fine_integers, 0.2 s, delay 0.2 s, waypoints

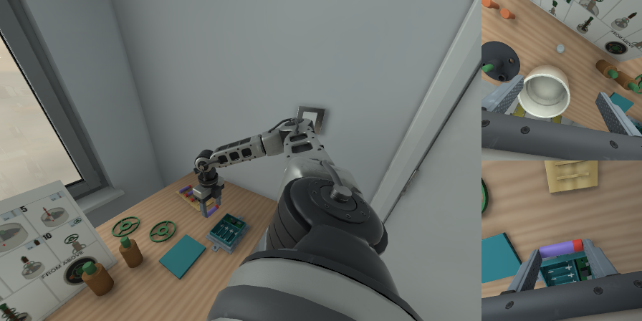R 368 -461 873, 1 -1 -100, -21 -98 0, 64. L 494 15 1061, 0 0 -100, 15 -99 0, 110. Base. Camera 77 -83 1333, 36 -80 -48, -91 -40 0
36812,-46073,87308,31202,-3242,99,6393,49398,1460,106117,31310,2383,-44,11000,0,0,0

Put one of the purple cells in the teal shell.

33215,-43631,87208,31330,-2704,32,5206,49404,1446,106065,31311,2383,-27,11000,-43,4,-5
